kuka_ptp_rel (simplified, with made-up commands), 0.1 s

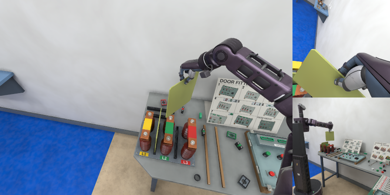R joints 62 60 -55 99 78 -65 0, 539 -239 420, 1 1 -100, 84 55 1, 0, tips 13 34 104, 19 45 106, 6 45 105, -8 33 52, -18 33 47. Torso joints 922. Base. Head -9 49. Camera 129 -15 820, 65 -10 -75, -15 -99 0

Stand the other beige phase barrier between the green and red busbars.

PTP_REL {A1 -0.68, A2 0.99, A3 0.51, A4 0.39, A5 3.30, A6 -0.34, A7 -5.00}
GRIP(0.2)
